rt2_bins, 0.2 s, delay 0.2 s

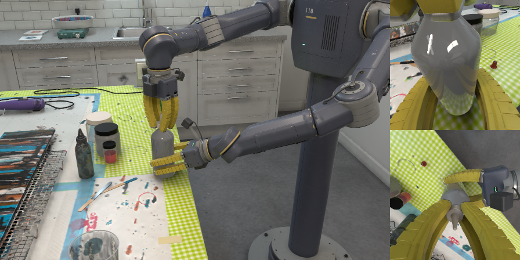R 786 -47 161, 0 0 -100, -18 98 0, 16. L 792 -57 44, 50 -78 -38, -84 -54 0, 65. Camera 1333 784 610, -57 -71 -42, -78 63 -1

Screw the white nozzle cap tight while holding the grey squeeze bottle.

0 128 128 128 128 128 128 193 128 128 128 128 128 128 133
